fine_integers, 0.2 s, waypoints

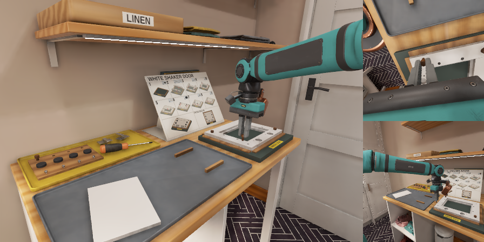R 572 66 82, 0 1 -100, 83 55 1, 11. Base. Camera -92 430 352, 94 -18 -30, -19 -98 1
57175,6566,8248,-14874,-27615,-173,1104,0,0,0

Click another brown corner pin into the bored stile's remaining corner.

56929,4247,7791,-14893,-27671,-49,0,-9,15,-1
